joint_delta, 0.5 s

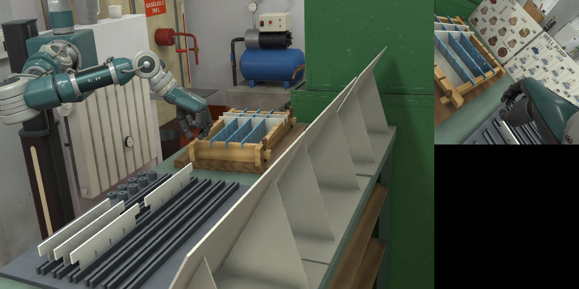R joints 50 84 -42 106 79 -64 19, 515 -388 134, 0 3 -100, 100 6 0, 13, tips 15 33 124, 23 61 126, 6 60 125, -10 40 66, -21 40 59. Torso joints 659. Base. Camera 719 -1637 551, -11 94 -34, 99 9 -7

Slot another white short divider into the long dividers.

R446627463482467574647501t500499500i500500500m500500500r500500500l500500499 B500500500
